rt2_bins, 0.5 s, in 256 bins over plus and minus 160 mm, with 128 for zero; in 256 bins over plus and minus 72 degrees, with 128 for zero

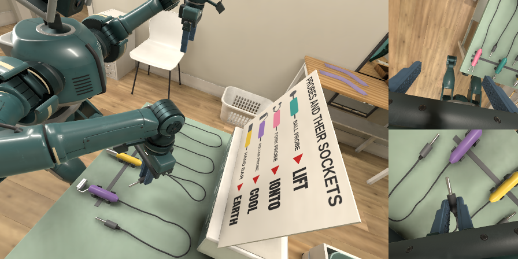R 436 -276 84, -13 -15 -98, -77 64 0, 14. L 404 182 278, 0 0 -100, 0 -100 0, 110. Base. Camera 532 -544 572, -2 71 -70, 96 22 20

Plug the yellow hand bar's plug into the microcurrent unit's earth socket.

0 152 119 132 128 128 215 255 128 128 128 128 128 128 0 128 128 128
